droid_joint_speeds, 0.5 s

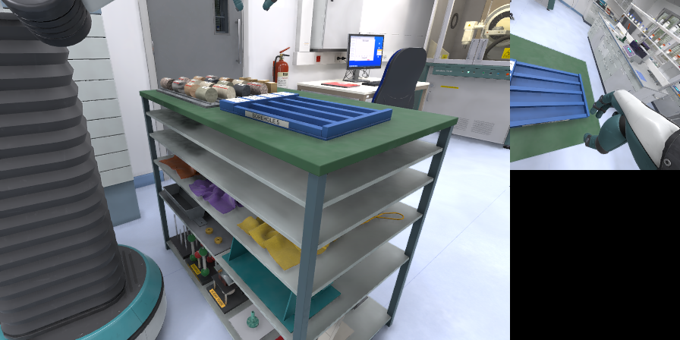R joints 25 38 113 21 -101 33, 488 -428 1140, 5 -2 -100, 89 -46 5, 38, tips 15 20 124, 24 73 125, 6 73 125, -9 40 66, -21 39 60. Torso joints 453. Base. Camera 176 -968 1060, 46 79 -41, 86 -51 1

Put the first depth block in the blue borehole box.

[-0.15, -0.35, -0.51, -0.55, 0.41, 0.21, 0.60, 0.000, 0.000, 0.000, 0.000, 0.000, 0.000, 0.000, 0.000, 0.000, 0.000, 0.000, 0.000, 0.000, 0.000, 0.000, 0.000, 0.000, 0.000, 0.000]
